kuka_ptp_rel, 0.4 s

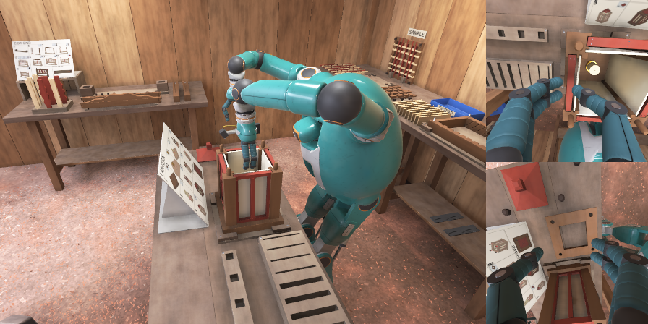R joints 83 84 -50 126 104 -97 -109, 375 -258 228, -1 1 -100, -99 12 1, 73, tips 0 -46 146, 12 45 146, -12 45 146. L joints 129 68 -99 112 -65 82 -26, 424 174 258, -3 5 -100, 1 -100 -5, 14, tips 0 16 144, 12 -14 146, -12 -14 146. Torso joints 456. Base. Camera 599 964 766, -17 -83 -53, -98 20 -1

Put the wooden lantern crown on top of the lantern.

R: PTP_REL {A1 -5.83, A2 -9.42, A3 -5.70, A4 -4.25, A5 -12.62, A6 4.94, A7 -1.95}
R: GRIP(73.7)
L: PTP_REL {A1 0.72, A2 13.12, A3 1.80, A4 1.73, A5 0.35, A6 6.54, A7 -8.73}
L: GRIP(49.4)
L: SET_thumb({thumb_x 0.0, thumb_y 16.0, thumb_z 1.0})
L: SET_index({index_x 0.0, index_y -15.7, index_z 0.0})
L: SET_middle({middle_x 0.0, middle_y -16.4, middle_z -0.1})
